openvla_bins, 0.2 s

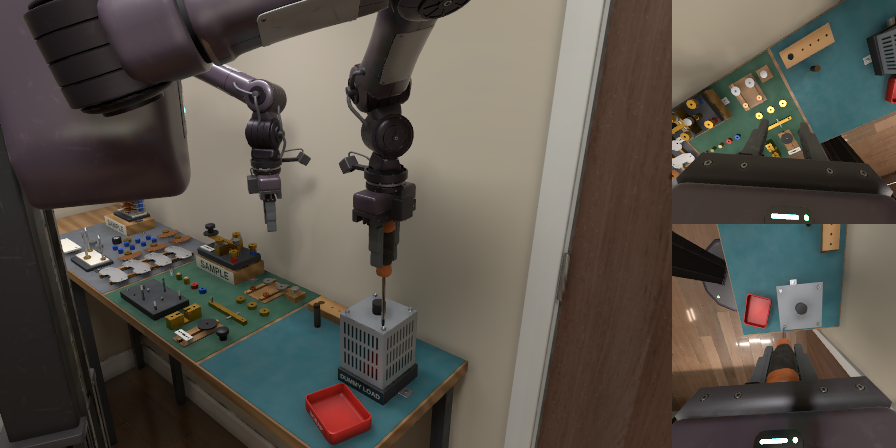R 81 54 830, 1 93 36, 68 -27 68, 29. L -153 -4 1143, 1 93 36, 24 35 -91, 44. Base. Camera 647, -1 -93 -36

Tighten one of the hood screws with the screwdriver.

129 128 127 126 50 99 1 128 128 128 128 128 128 101 128 128 128
